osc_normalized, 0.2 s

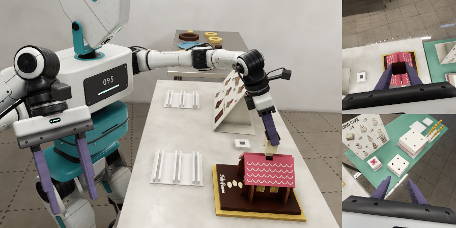R 466 -424 321, 43 -19 -88, -40 -92 0, 60. L 671 174 228, 35 19 -92, 51 -86 1, 45. Base. Camera 848 -686 736, -48 74 -47, 83 56 2

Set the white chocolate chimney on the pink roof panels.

[0.000, 0.000, 0.000, 0.000, 0.000, 0.000, 0.07, -0.002, 0.000, -0.068, 0.000, 0.000, 0.000, 0.38, 0.000, 0.000, 0.000]
